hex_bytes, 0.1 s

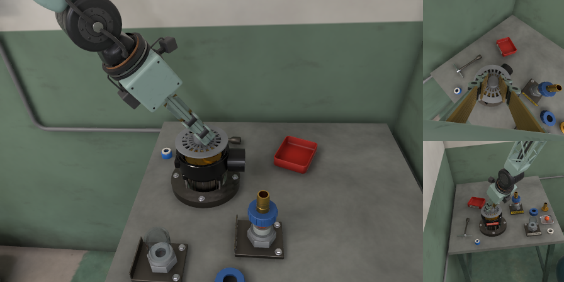R -55 457 633, 44 86 27, 52 0 -86, 34. Camera 1426, -4 61 79, 100 6 0

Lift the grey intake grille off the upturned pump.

800801800800800800DC1
